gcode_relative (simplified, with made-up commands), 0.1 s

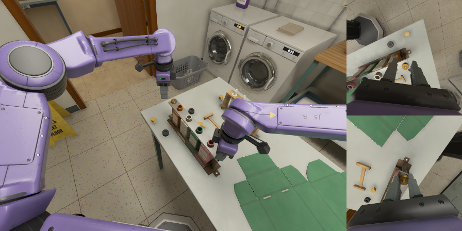R 374 -126 150, 0 0 -100, -97 24 0, 24. L 597 110 208, -1 1 -100, 99 11 -1, 37. Base. Camera 125 10 650, 62 8 -78, 13 -99 0

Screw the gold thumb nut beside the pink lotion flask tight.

T1 G91 G1 X0.0 Y0.0 Z0.0 A0.0 B0.0 C0.0 S0.0
T2 G91 G1 X1.8 Y-6.0 Z-8.0 A0.0 B-0.2 C-0.3 S36.6
